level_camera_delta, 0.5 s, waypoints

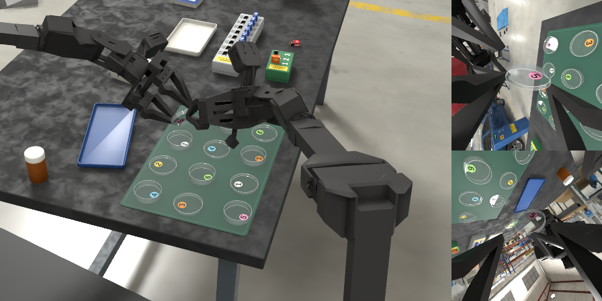R -5 674 920, -62 52 59, -78 -30 -55, 66. L -46 696 953, 82 51 -27, -43 85 31, 57. Camera 873, 3 64 77, 100 -5 0

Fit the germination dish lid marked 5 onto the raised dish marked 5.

R498499504502499503500 L500500500500500500496
